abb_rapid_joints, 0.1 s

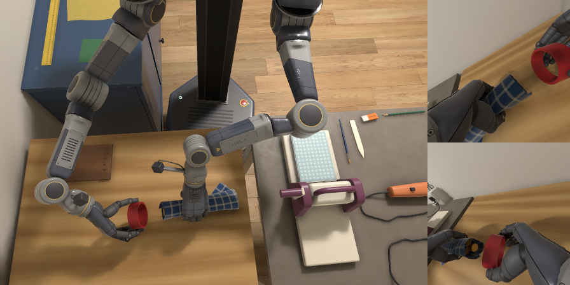R joints 30 68 -50 33 95 -79 2, 643 -188 74, -36 74 -57, 93 24 -29, 68, tips 15 5 125, 21 89 125, 4 88 125, -13 83 122, -28 85 109. L joints 5 79 -93 71 43 -70 90, 604 -48 34, 5 -16 -99, -98 -20 -2, 9, tips 16 -36 121, 21 -62 124, 4 -58 125, -12 -65 121, -28 -72 109. Torso joints 449. Base. Camera 714 11 939, -35 1 -94, -8 100 4
T_ROB_R: MoveAbsJ [30.4,68.1,-49.6,33.3,95.2,-79.4,1.7], vmax, fine, tool0;
T_ROB_R: g_MoveTo 68.5;
T_ROB_R: Set_thumb [14.6,5.0,124.6];
T_ROB_R: Set_index [20.8,89.1,125.2];
T_ROB_R: Set_middle [3.6,87.8,124.9];
T_ROB_R: Set_ring [-12.5,83.2,121.8];
T_ROB_R: Set_little [-27.7,84.9,109.3];
T_ROB_L: MoveAbsJ [5.5,79.4,-93.0,70.7,43.0,-69.7,89.7], vmax, fine, tool0;
T_ROB_L: g_MoveTo 9.4;
T_ROB_L: Set_thumb [16.1,-35.7,121.1];
T_ROB_L: Set_index [21.1,-62.2,123.6];
T_ROB_L: Set_middle [4.0,-57.9,125.3];
T_ROB_L: Set_ring [-12.0,-65.4,121.3];
T_ROB_L: Set_little [-27.8,-71.7,109.2];
Set_torso [448.8];
Set_base [0.0,0.0,0.0];

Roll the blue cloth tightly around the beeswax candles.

T_ROB_R: MoveAbsJ [28.6,69.1,-49.8,31.0,95.2,-80.1,-1.2], vmax, fine, tool0;
T_ROB_R: g_MoveTo 53.5;
T_ROB_R: Set_thumb [15.2,25.0,123.6];
T_ROB_R: Set_index [20.2,77.1,125.2];
T_ROB_R: Set_middle [4.0,80.9,124.0];
T_ROB_R: Set_ring [-12.6,83.0,121.8];
T_ROB_L: MoveAbsJ [8.7,79.3,-92.2,74.2,42.4,-67.5,91.6], vmax, fine, tool0;
T_ROB_L: g_MoveTo 0.0;
T_ROB_L: Set_thumb [17.1,-47.3,117.8];
T_ROB_L: Set_index [20.8,-53.5,121.8];
T_ROB_L: Set_middle [4.8,-50.9,121.5];
T_ROB_L: Set_ring [-12.0,-64.1,121.1];
T_ROB_L: Set_little [-27.6,-71.1,109.2];
